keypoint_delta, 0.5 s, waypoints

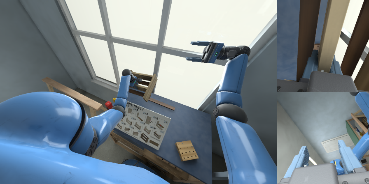R 271 204 475, -99 0 13, -2 99 -17, 64. L -14 642 666, 36 90 25, 43 -39 81, 22. Base. Head 28 47. Camera 1696, 0 73 68, 100 0 0

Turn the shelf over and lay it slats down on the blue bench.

R500499498500500499500500500 L483573517428536441445507473 B500500500 E500500
